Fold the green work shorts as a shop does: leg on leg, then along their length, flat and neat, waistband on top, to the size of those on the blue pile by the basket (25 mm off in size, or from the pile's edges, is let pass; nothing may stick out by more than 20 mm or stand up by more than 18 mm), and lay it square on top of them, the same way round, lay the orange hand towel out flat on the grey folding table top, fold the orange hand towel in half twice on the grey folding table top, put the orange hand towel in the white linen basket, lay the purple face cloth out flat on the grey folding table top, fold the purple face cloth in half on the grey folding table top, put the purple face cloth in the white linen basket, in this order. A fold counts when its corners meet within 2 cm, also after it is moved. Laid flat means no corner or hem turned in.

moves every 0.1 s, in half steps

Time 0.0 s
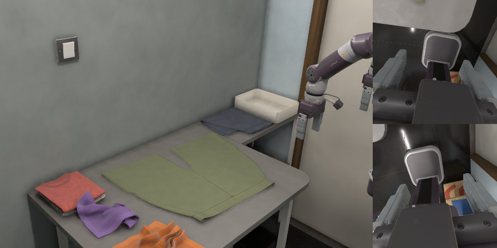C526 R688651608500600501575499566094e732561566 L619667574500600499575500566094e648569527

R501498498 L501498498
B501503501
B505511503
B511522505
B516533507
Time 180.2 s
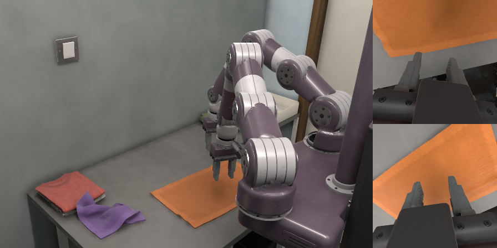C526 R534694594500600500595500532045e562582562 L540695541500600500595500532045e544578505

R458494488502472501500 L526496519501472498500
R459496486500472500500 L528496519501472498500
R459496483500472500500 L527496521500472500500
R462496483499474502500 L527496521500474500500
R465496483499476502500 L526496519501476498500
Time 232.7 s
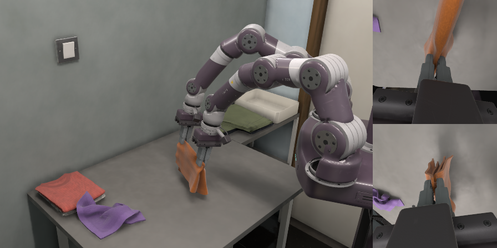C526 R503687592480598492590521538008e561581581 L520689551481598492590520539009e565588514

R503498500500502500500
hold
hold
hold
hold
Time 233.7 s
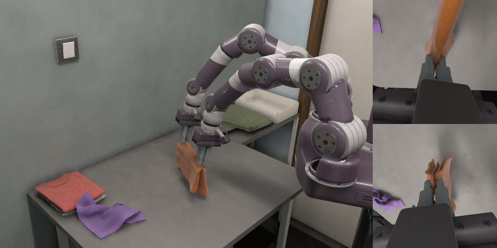C526 R504687593480598492590521538008e561581581 L520689551481598492590521539009e565588513

hold
hold
hold
hold
hold
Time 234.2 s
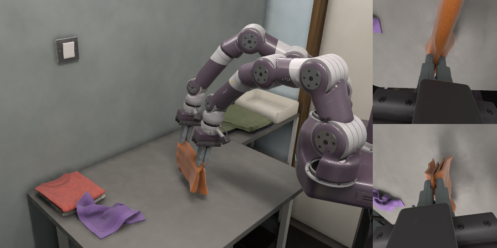C526 R504687593480598492590521538008e561581581 L520689551481598492590521539009e565588513

hold
hold
hold
hold
hold
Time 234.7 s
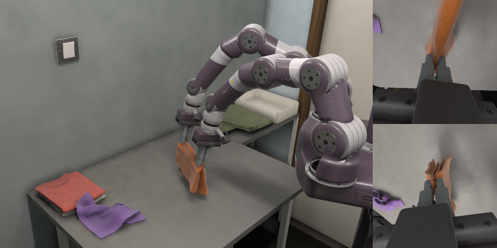C526 R504687593480598492590521538008e561581581 L520689551481598492590521539009e565588513

hold
hold
hold
hold
hold
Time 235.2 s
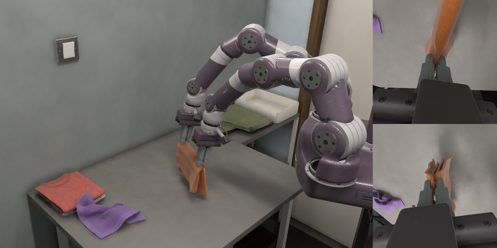C526 R504687593480598492590521538008e561581581 L520689551481598492590521539009e565588513

hold
hold
Re500502503 Le493494508
Re500502503 Le487482515
Re500502503 L501500498e483476520
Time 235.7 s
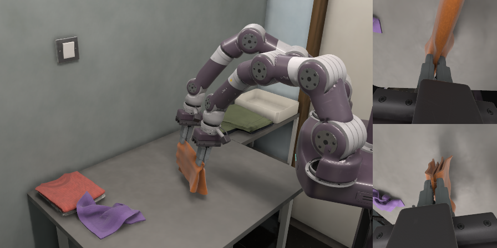C526 R504687593480598492590521538008e561581581 L520689551481598492590521539009e564586515

Re500502503 Le482476521
Re500502503 Le483478520
Re500502500 Le484480518
Re498504499 Le486482517
Re498504499 Le487484515
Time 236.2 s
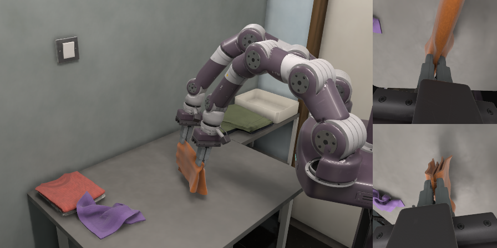C526 R504687593480598492590521538008e561581581 L520689551481598492590521539009e560580520

Re501502498 L503498497e488486514
Re502504501 Le490490512
hold
R503500500e499504502 L504500498e494496510
R509504502 L508506499499502502500
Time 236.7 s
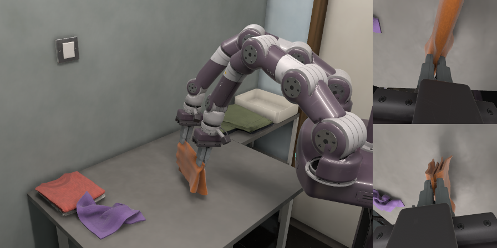C526 R504688593480598492590521538008e561581581 L520689551481598492590521539009e558577523

R517510504499500504500 L516512503499502504500
R525518508499500507500 L523518507498500506500
R530520508499502507500 L529520509496500507500
R535518509498502509500 L535520512496502507500
R539518513496500510500 L539518513496502510500
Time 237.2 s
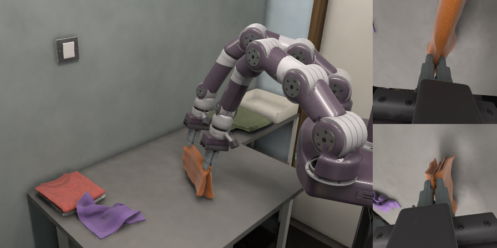C526 R511693595474596490588528537008e563581585 L527695554475596489589527538009e562580528

R544516514496500510500 L541516514496500510500
R545514515496500507500 L542514512496500510500
R544514514496500507500 L542514512496500510500
R541516511496500510500 L541518511496500510500
R540520508496500510500 L536522510496500510500
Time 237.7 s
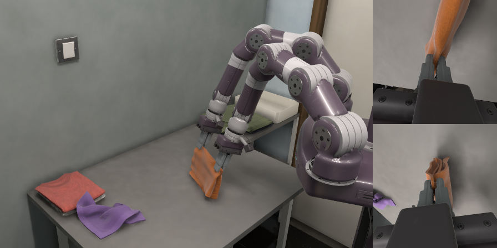C526 R522698600465593486586537536008e570583591 L538700558466593486586536537009e571585534

R539524510498500509500 L535524512496500510500
R536528510496500507500 L535526509496500510500
R535528509496500507500 L533528510498502509500
R533528507498500509500 L533530510498502509500
R532528509498500509500 L533530510498500509500
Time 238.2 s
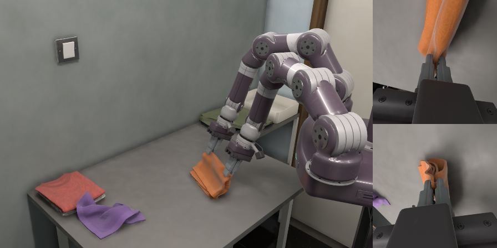C526 R530706603458589484582545535008e578590595 L546708562459590483582544535009e579593540

R532530509496500507500 L532530509498500509500
R532530506496500507500 L532530509498500509500
R532530506496500510500 L532530509498500509500
R532528509496500510500 L532530509498500509500
R532528509498500509500 L532528509495500509500
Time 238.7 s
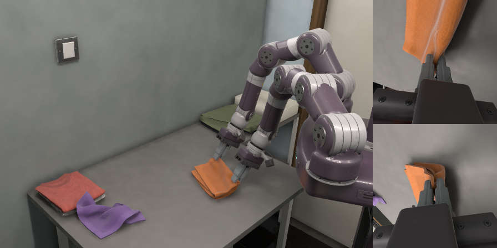C526 R539714606452585480578552533008e585600600 L555716565452586481579551534009e587604544

R532526509498500509500 L531526511495500509500
R530524508496500507500 L531524511498500509500
R526518507498500506500 L528520508499500507500
R520512504499500504500 L520514504
R513508503499502504500 L511508502499500504500e512512510
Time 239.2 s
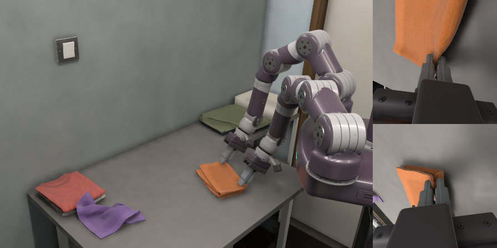C526 R545720609447582479575557532008e590607604 L561722567448583479576556533009e594613546

hold
L503500497
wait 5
R500498497
L498498499
hold
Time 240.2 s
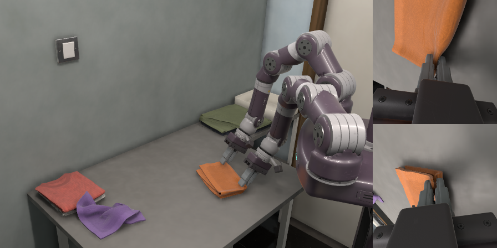C526 R546720609446582479575558532008e591608604 L562722568447582478575557533009e595614547

hold
hold
R501496498500498500503 L500498497500502500510
R501494498500498500514 L500496497500502500514
R503494497 L500494497
R503494497500500500511 L501494498502498501511
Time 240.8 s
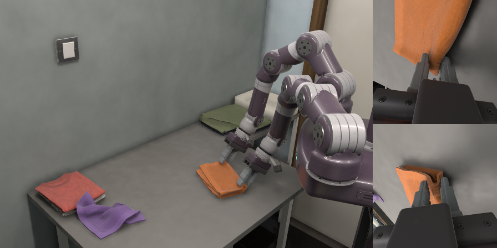C526 R546720609447582478575558532022e591607605 L561722568447582479576557532023e595613547

R501494498 L501494498
R501492498502500501511 L501492498500500500511
R503492500 L501492498
R503494500500500500511 L501492498500500500510
R503494497 L503494497
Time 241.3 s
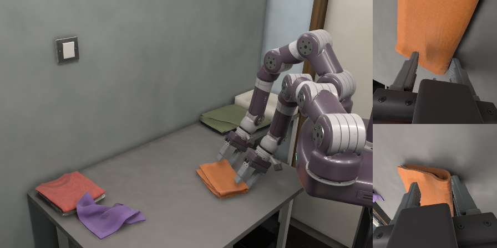C526 R546719609446582478575558532055e591606605 L561720568447582479575557533055e595612547

R503496497 L504494498
hold
L501496498
hold
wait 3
R503496497
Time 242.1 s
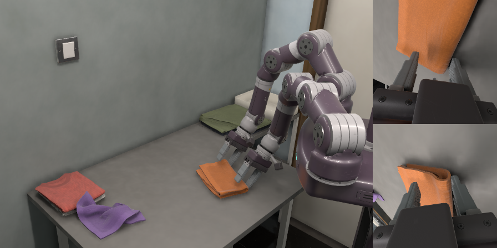C526 R546718609447582478575558532055e592606605 L562720568447582479575557533055e595611547

hold
hold
hold
L501484498500502497500
L500466497501502493500
L500452497503502487500
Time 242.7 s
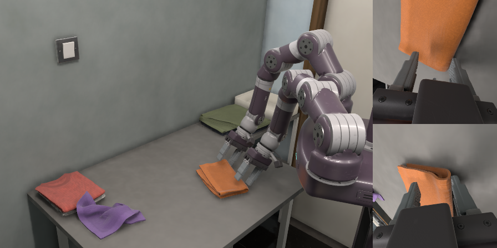C526 R546718609447582478575558532055e592605605 L562716568449584479577555532055e594607547

L497446497504502483496
L490456496507502482500
L480472499510502485493
L462482504513502485500
L444484510513502485494
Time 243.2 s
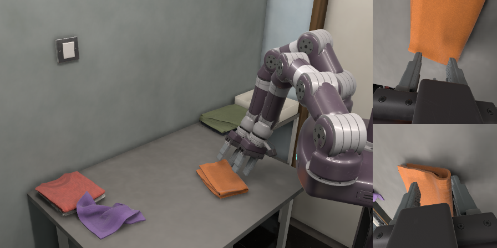C526 R546718609447582478575558532055e592605605 L557707568462592488585540534044e586593543

L427486514515504486500
L418488519515504486493
L414490523513502488500
L416492528513502488494
L426494531513502488500
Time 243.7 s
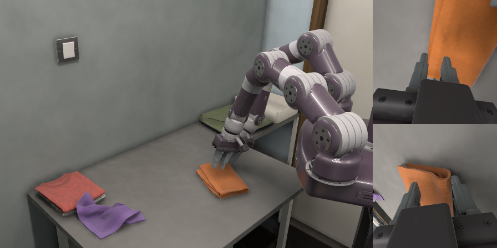C526 R546718609447582478575558532055e592605605 L535705574474597500590524536025e568592537

L433496535515502489492
L440504538515502489500
L447516544516502487493
L448528548518502489500
L448538548518502489490
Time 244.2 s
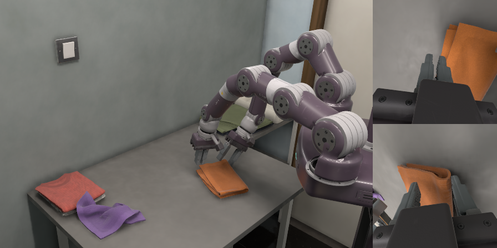C526 R546718609447582478575558532055e592605605 L519708586486598514593508537010e556605534

L459546538515502492500
L472552529511500494500
L488552516508500497500
L500550506
L507542501
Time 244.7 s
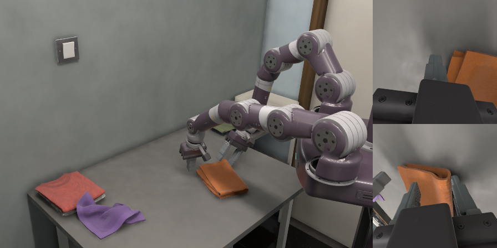C526 R546718609447582478575558532055e592605605 L512721593492597522593500537000e554632531

L510534498
L507516498
L504506495
hold
hold
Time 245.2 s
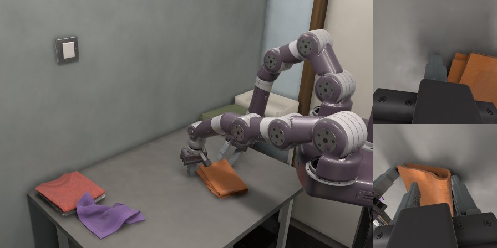C526 R546718609447582478575558532055e592605605 L513726593491597522593500537000e556641529

L504496498
L505498497
L508500497
L510500498
L511498499
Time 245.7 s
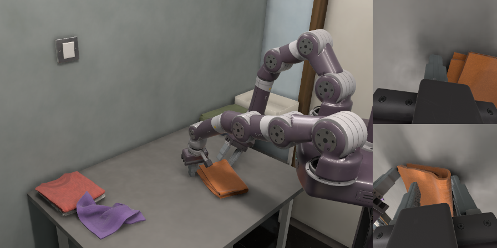C526 R546718609447582478575558532055e592605605 L514727593491597522593500537000e556639530

L511498499
L513496500
L514496499
L513498498
L511498499
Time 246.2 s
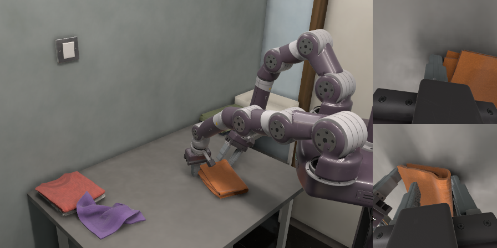C526 R546718609447582478575558532055e592605605 L517727594491597522593500537000e556635532

L513498500
L513496503
L511496502
L510498501
L508498499
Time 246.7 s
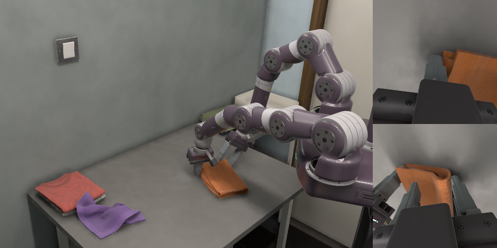C526 R546718609447582478575558532055e592605605 L519727595491597522593500537000e557634533

L507498498
hold
hold
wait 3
L503496497
hold
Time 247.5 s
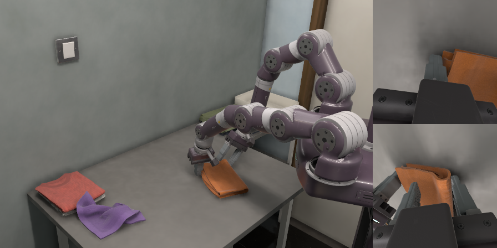C526 R546718609447582478575558532055e592605605 L520727595491597522593500537000e558633533

hold
hold
L492496493
L482494490
L478492486
L476490485500502500510
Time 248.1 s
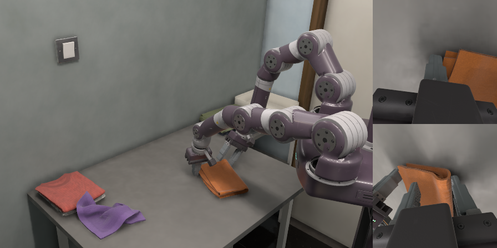C526 R546718609447582478575558532055e592605605 L517726594491597522593500537000e556634532

L484482488499506502507
L495478488496512502506
L500474487495522503500
L502472486493530505506
L503470487492534506500
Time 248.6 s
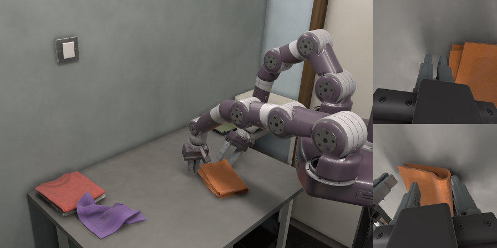C526 R546718609447582478575558532055e592605605 L514721591492598520598503522012e554627532

L505472488490536505503
L508480488490536505500
L508486488493534505503
L509490489495530503500
L509492489493528502500
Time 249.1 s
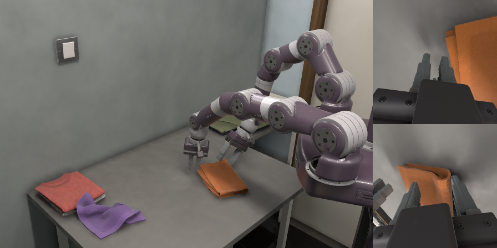C526 R546718609447582478575558532055e592605605 L516716589494599515599508489018e554621533

L508494491493528502500
L508494491496528502505
L509496489496528502500
L509496489496530502503
L512496489495530503500
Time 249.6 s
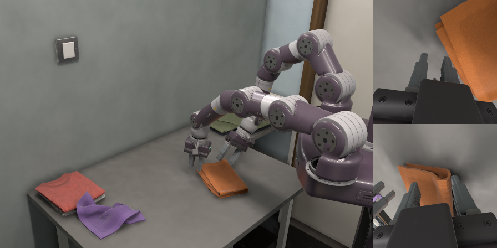C526 R546718609447582478575558532055e592605605 L518716587496599512592508463026e554619533

L512494489493528502500
L511494491494528500500
L513496490494528500505
L513496490496528502500
L513496490496528502503
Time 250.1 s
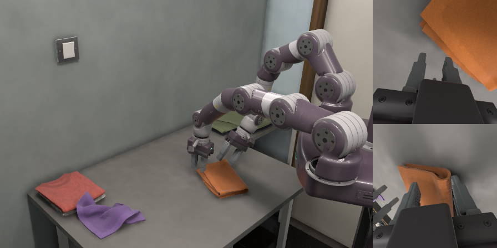C526 R546718609447582478575558532055e592605605 L521715585498600508579507439031e555617534

L516496490494530500500
L518498492494530500500
L518498492496528502500
L516496490496528502505
L516496490496530499500
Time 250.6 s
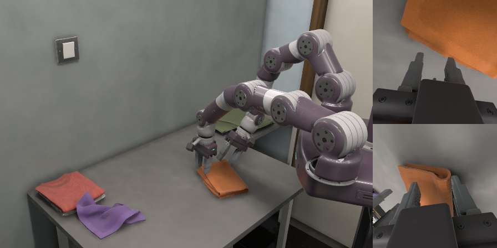C526 R546718609447582478575558532055e592605605 L525714583498600504560504420039e556614535

L519498490494530498500
L518498494496526499500
L518498494497522500503
L515496495497518500500
L510496495497514500500
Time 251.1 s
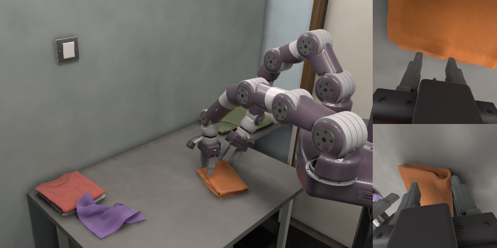C526 R546718609447582478575558532055e592605605 L529714582500600500540500408042e558613536

hold
hold
hold
L503498497
R504496495 B501500500
R509496492 B503499500
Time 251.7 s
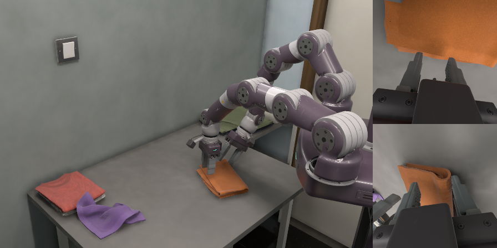C526 R547718609447582478575558532055e592605604 L529714582500600499537500407042e558613536

R512498489 B507498500
R515498489 B510497500
R517500486 B511497500
R522500484 B512496500
R525498480 B514496500
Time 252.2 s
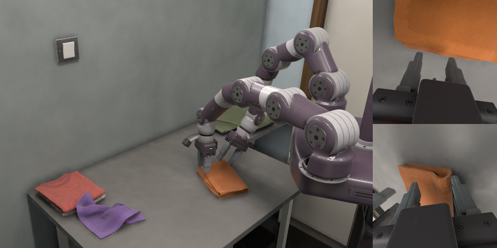C526 R546718609447582478575558532055e590604606 L525714585500600499537500407042e554613539

R525496480 B514496500
R520498483 B513497500
R519498484 B511497500
R516498487 B509497500
R512496492 B506498500
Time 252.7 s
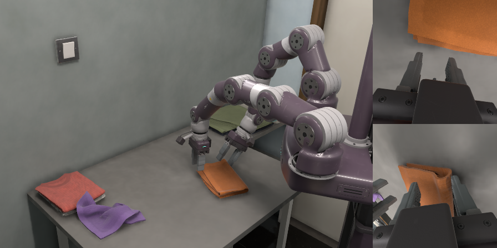C526 R546718609447582479575558532055e587604609 L519714589500600499537500407042e548613543

R508498494
hold
hold
hold
hold
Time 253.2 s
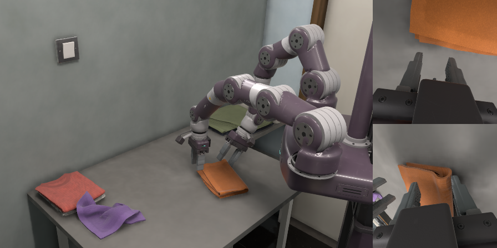C526 R546718609446582478575558532055e587604609 L519714589500600500537500407042e548613543

L507504501500502500500
L514508502500504500500
L519516503501506498500
L517522504
L511528502502502501500
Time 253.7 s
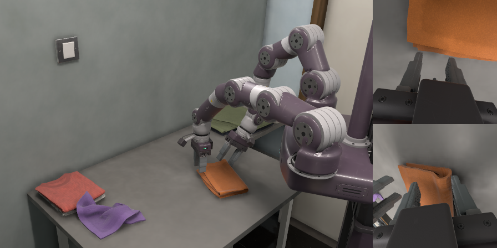C526 R546718609447582478575558532055e587604609 L522718590500600500534500406042e549616544

L506530500
L501526498
L500520497
hold
hold
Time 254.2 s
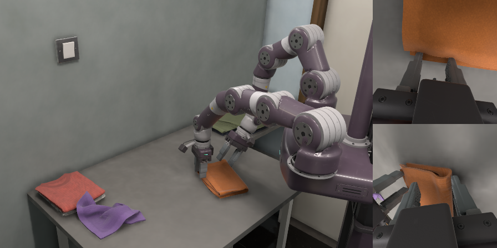C526 R546718609447582478575558532055e587604609 L523724590500600500534500406042e550622544

hold
hold
L501494498
L500488497
L500484497
L498484496
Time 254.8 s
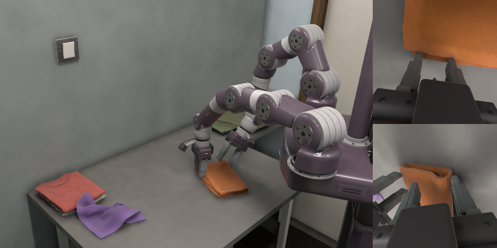C526 R546718609447582478575558532055e587604609 L522722590500600500534500406042e550620544

L497492495
L494500495
L495508496
L500512497
L501512498
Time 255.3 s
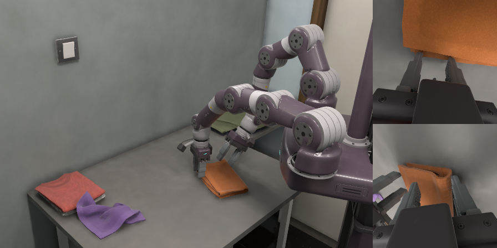C526 R546718609447582478575558532055e587604609 L521723590500600500534500406042e549622544

L501508498
hold
hold
hold
L501500498
L501502498
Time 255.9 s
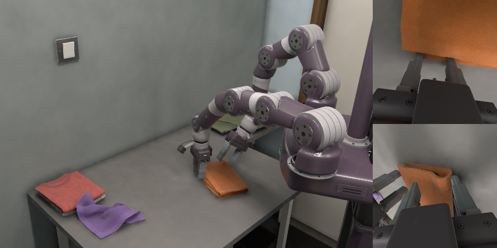C526 R546718609447582478575558532055e587604609 L521725590500600500534500406042e549623543

L501502498
L501502498
L501502496
hold
L501502496500500500494
